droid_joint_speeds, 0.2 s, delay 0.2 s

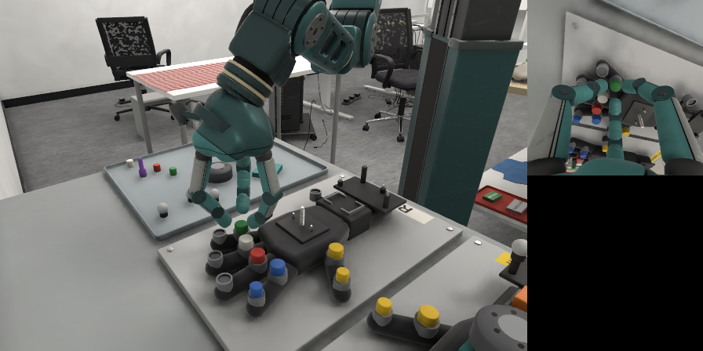R joints -70 29 81 -24 -77 -143, 294 465 72, 0 0 -100, -85 -53 0, 24, tips 0 -21 152, 17 10 152, -18 10 153. Torso joints 717. Base. Camera 211 845 332, 12 -88 -47, -99 -12 -3

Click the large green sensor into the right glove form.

[0.00, -0.02, -0.15, -0.02, 0.16, 0.07, 0.83, 0.000, 0.000, 0.000, 0.000, 0.000, 0.000, 0.006, -0.001, 0.000, 0.000, 0.000, 0.000, 0.00]
